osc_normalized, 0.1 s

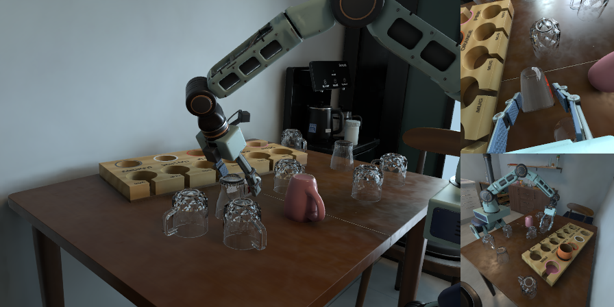R 539 179 38, 3 -53 -85, -100 -5 0, 77. Camera -81 898 373, 65 -71 -26, -73 -68 2

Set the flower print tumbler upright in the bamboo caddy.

[-0.001, 0.002, 0.002, -0.015, 0.000, 0.000, -0.11]
